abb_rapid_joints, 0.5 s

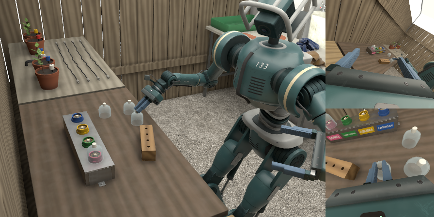R joints -16 39 9 126 -146 55 11, 453 -336 74, 80 10 -60, 12 -99 -1, 14. L joints -9 53 55 103 -51 82 -28, 368 434 359, 63 -78 -7, -72 -61 32, 110. Torso joints 399. Base. Camera 925 881 825, -39 -78 -50, -90 42 4
T_ROB_R: MoveAbsJ [-15.5,39.4,9.3,126.2,-146.4,55.1,11.4], vmax, fine, tool0;
T_ROB_R: g_MoveTo 14.3;
T_ROB_L: MoveAbsJ [-9.0,53.0,54.9,102.7,-51.1,82.1,-27.8], vmax, fine, tool0;
T_ROB_L: g_MoveTo 110.0;
Set_torso [398.9];
Set_base [0.0,0.0,0.0];

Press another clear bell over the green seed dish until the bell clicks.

T_ROB_R: MoveAbsJ [-5.7,40.5,4.3,125.0,-145.6,60.6,12.8], vmax, fine, tool0;
T_ROB_R: g_MoveTo 7.2;
T_ROB_L: MoveAbsJ [-9.0,53.0,54.9,102.6,-51.1,82.0,-27.9], vmax, fine, tool0;
Set_base [0.0,-0.1,0.0];
